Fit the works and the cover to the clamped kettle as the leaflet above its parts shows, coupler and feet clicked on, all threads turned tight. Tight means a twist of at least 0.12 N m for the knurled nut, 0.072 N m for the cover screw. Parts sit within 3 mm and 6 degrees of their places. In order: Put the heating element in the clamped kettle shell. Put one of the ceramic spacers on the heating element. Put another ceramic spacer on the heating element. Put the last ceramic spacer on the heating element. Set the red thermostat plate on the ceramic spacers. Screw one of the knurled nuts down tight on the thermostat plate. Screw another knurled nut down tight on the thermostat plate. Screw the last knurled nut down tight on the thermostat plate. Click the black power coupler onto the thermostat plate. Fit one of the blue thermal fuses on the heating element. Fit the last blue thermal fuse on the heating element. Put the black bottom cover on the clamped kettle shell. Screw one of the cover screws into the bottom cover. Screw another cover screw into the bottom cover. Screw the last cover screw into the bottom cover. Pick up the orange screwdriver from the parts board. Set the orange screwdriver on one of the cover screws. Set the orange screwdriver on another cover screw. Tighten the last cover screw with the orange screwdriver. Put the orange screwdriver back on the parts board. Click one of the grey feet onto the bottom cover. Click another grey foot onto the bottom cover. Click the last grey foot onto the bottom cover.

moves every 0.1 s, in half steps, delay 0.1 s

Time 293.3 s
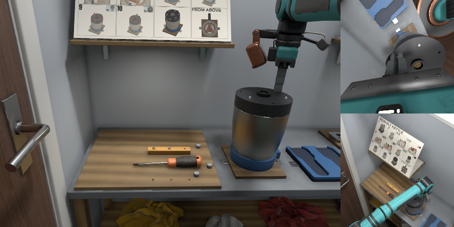C524 R584558421500600500455500410008

R499498498500636500500
R499498499500636500500
R500498497500636500500
R499498497500636500500
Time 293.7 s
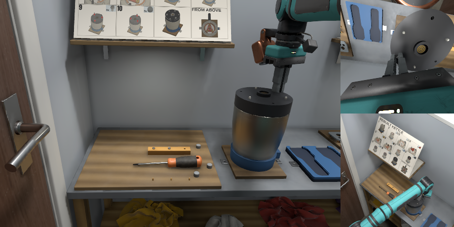C524 R584558421500600500405500468008

R499498498500636500500
R498498498500636500500
R500498498500636500500
R499498498500636500500
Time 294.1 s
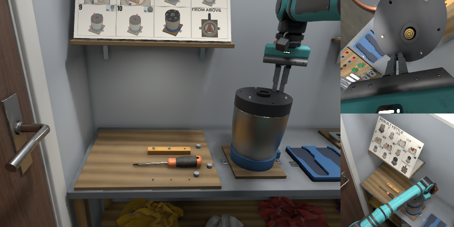C524 R584558421500600500410500544008

R499498498500636500500
R499498499500636500500
R498498499500636500500
R499498497500636500500
